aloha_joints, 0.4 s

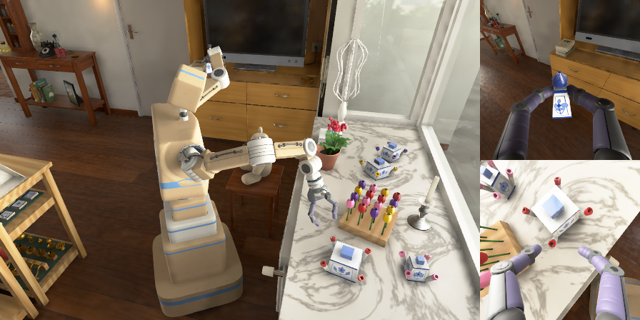R joints 129 35 -143 74 -71 8 -59, 510 -523 172, 18 -42 -89, -98 -6 -17, 60, tips 0 -39 146, 0 38 146. L joints 116 12 66 74 48 9 -11, 318 825 431, -2 90 -43, 100 3 1, 16, tips 0 17 145, 0 -15 146. Torso joints 336. Base. Camera -59 -1333 1110, 21 80 -56, 96 -28 -2
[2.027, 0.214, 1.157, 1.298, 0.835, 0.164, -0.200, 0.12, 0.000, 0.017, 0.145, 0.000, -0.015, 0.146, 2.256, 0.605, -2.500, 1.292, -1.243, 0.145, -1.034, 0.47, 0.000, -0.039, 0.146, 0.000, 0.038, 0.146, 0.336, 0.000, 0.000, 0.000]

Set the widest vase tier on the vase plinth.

[2.027, 0.214, 1.156, 1.298, 0.836, 0.165, -0.201, 0.01, 0.000, -0.004, 0.136, 0.000, 0.017, 0.128, 2.205, 0.756, -2.371, 1.271, -1.218, -0.046, -1.469, 0.47, 0.000, -0.039, 0.146, 0.000, 0.038, 0.146, 0.336, 0.000, 0.000, 0.000]
